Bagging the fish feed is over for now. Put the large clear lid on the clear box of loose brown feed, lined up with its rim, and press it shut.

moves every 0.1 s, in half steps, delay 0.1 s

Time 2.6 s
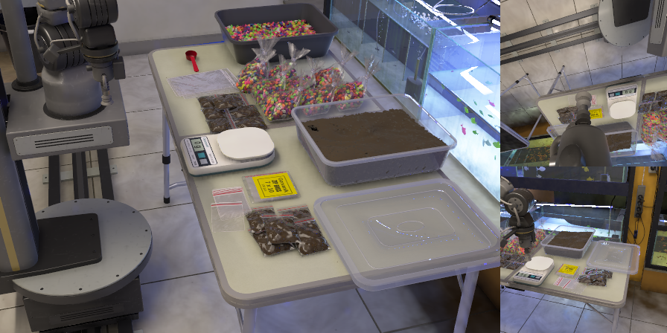C535 R431649523500600500475500597040e395570596

hold
B500497500
B500489500
B500479500
B500468500
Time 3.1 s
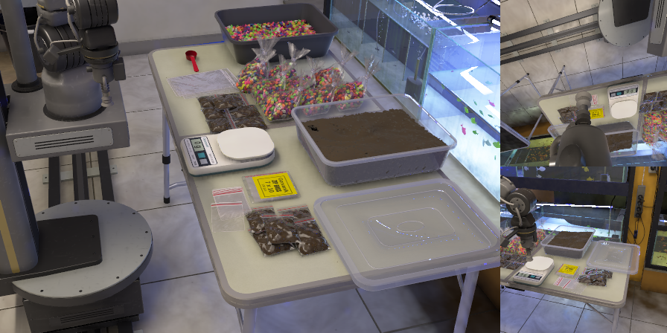C535 R432649520500600500475500597040e395570594

B500458501
B500450501
B500444501
B500439501
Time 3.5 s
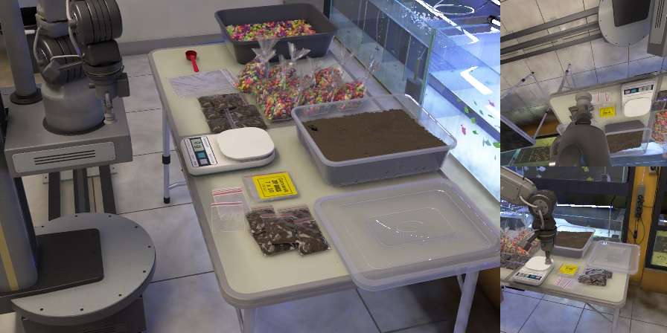C535 R437649502500600500474500597040e399570578

B500436501
B500434500
B500434500
B500436501
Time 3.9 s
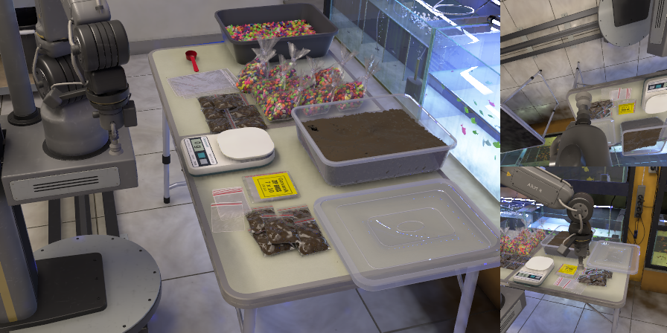C535 R446649470500600500474500597040e409570544

B500440501
B500445501
B499451501
B499460501
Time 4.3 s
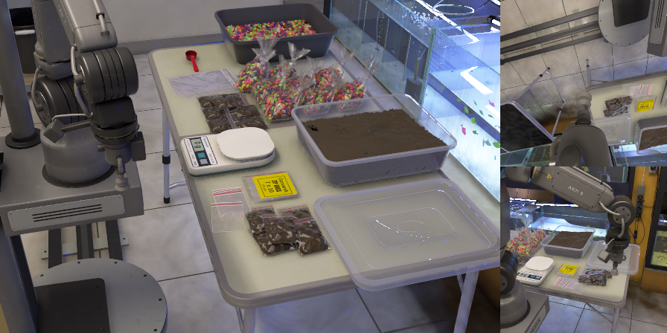C535 R452649446500600500474500597040e415570520

B500469500
B500479500
B500490500
hold
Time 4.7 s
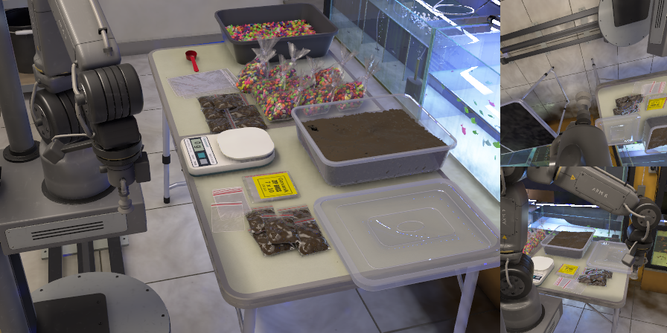C535 R455649437500600500474500597040e417570511

hold
hold
hold
R502500502
R515504508
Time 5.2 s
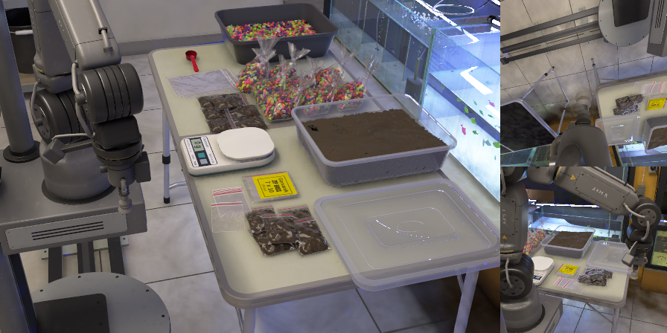C535 R455649437500600500474500597040e417570510

R530508517
R556512530
R578518543
R589522550
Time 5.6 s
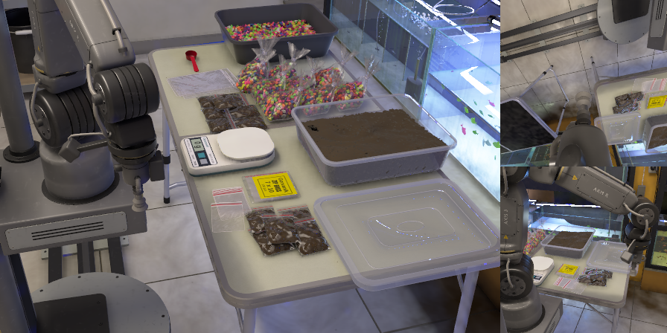C535 R464651442500600500474500597040e420570510

R591522550
R593522549
R593524551
R593524551
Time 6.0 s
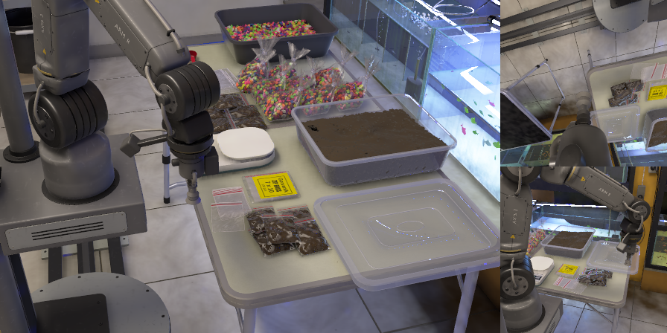C535 R484656453500600500474500597040e427571507

R593524549
R591526550
R591526552
R591526552
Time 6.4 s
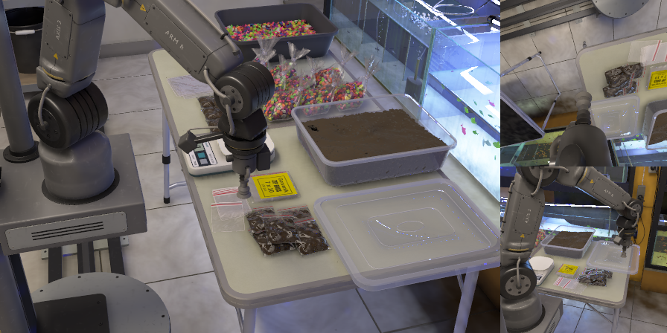C535 R505662465499600500474500597040e439575504

R591528550
R591530550
R591530550
R591532550
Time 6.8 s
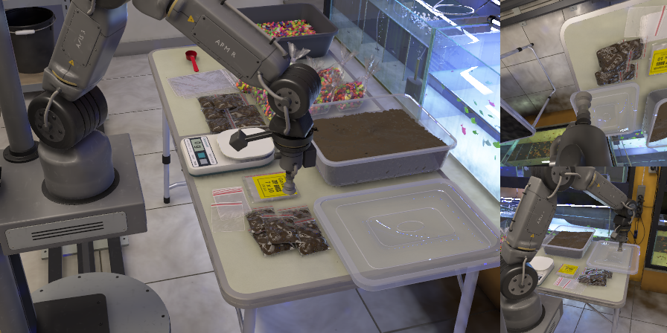C535 R522667474499600500474500597040e449579503

R591534550
R589536550
R586536548
R586538548
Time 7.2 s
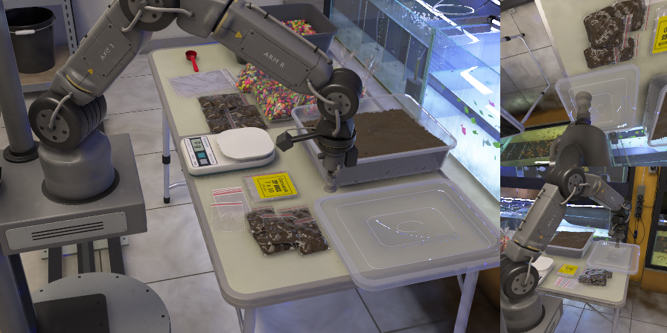C535 R545676487499600500474500597040e469592504

R586542548
R586548546
R584552544
R577556541
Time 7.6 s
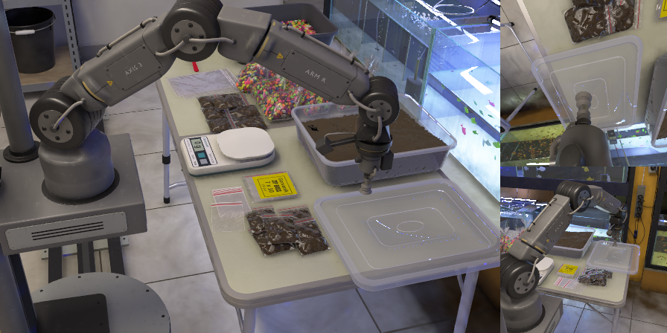C535 R561684496499600500474500597040e480605507

R569556538
R549548526
R530534515
R513516507
